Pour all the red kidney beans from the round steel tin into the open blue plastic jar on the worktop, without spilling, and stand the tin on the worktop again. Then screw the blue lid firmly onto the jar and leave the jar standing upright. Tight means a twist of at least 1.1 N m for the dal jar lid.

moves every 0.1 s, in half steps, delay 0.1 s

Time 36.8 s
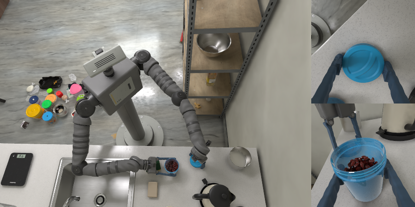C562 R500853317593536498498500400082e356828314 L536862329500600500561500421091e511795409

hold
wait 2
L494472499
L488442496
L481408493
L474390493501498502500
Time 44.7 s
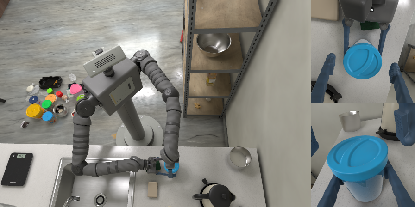C562 R500854317593536498498500400082e356828314 L495834318500600500508500600124e498772401

R500500500500500500540 L483408570
R498498501500500500540 L480422584501500502500
R482488502498500501540 L478440588
R463474502498500501533 L480452580
R437456502 L483464566
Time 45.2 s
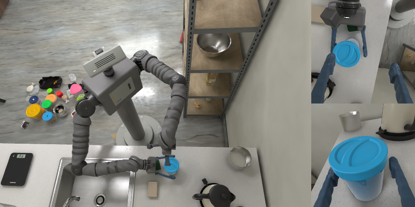C562 R499852317593536498498500400124e355828314 L491816333500600499508501600124e509758413

R422444500 L487472551
R416432502 L492484531
R420424501
R433424503
R444430502
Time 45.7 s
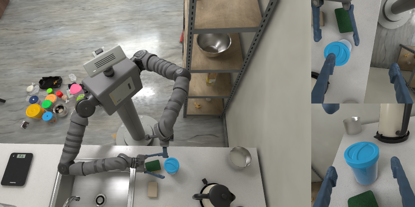C562 R483839317593536497497499400124e340818313 L489812341500600500508500600124e515754420

R456442502
R467454500
R479472501
hold
hold
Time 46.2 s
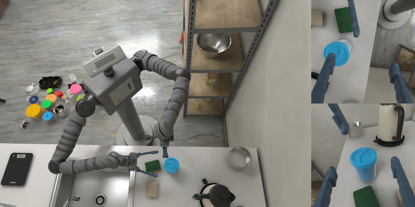C562 R475829317593536498498500400124e331809313 L489812341500600500508500600124e515754420

hold
hold
hold
hold
hold
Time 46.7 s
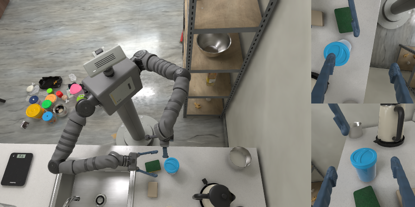C562 R475829317593536498498500400124e330808313 L489812341500600500508500600124e515754420

hold
hold
hold
hold
hold
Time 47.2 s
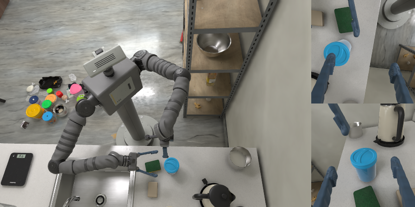C562 R475829317593536498498500400124e331808313 L489812341500600500508500600124e515754420

done
